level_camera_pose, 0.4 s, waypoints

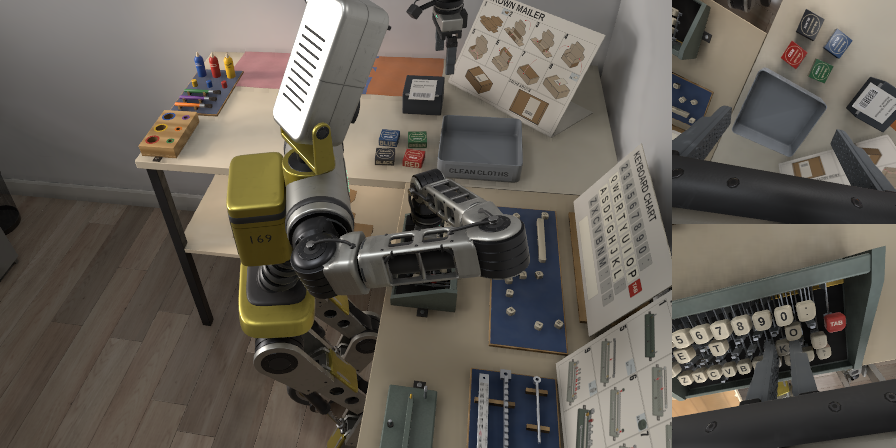R 133 993 920, 1 100 0, -20 0 -98, 14. L 215 735 1344, 0 100 0, -8 0 100, 110. Base. Camera 1051, -5 69 72, 100 7 0
R533748480501600500480500402014 L554684586500600500492500600110 B500500500

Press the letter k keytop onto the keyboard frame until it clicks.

R533748480500600500480500402029
